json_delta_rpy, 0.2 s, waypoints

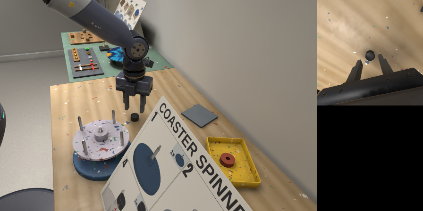R 579 -10 53, 0 0 -100, 80 -59 0, 45. Base. Camera 408 -563 496, 34 72 -60, 92 -39 6

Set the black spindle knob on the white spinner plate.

{"arm": {"position": {"x": 0.4, "y": -0.5, "z": -6.7}, "rotation": {"roll": 0.0, "pitch": 0.1, "yaw": 4.0}, "grip": 0.38}}
